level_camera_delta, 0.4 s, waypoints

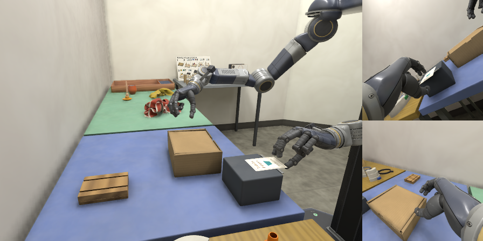R 9 238 787, 4 75 -66, -90 -26 -35, 46, tips 15 17 125, 24 77 125, 6 77 125, -10 40 67, -21 39 60. L 278 290 533, -71 64 -30, 63 76 14, 38, tips 15 -20 124, 24 -73 126, 7 -74 126, -10 -40 66, -22 -39 59. Base. Camera 374, 0 32 95, 100 1 0

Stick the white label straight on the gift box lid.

R500500500500500500501t500500500i500499501m500500500r500500500l501500499 L499504498497500502499t500499500i500501500m500501500r500500500l500500499 B500500500
